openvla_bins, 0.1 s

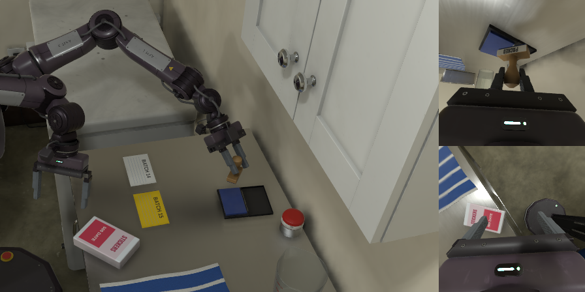R -390 129 1404, -15 93 33, -98 -19 8, 110. L 58 60 1632, 44 90 7, 73 -40 55, 30. Camera 1217, 9 -74 -67

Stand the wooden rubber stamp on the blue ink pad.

128 130 134 126 112 113 255 128 137 119 128 124 125 57
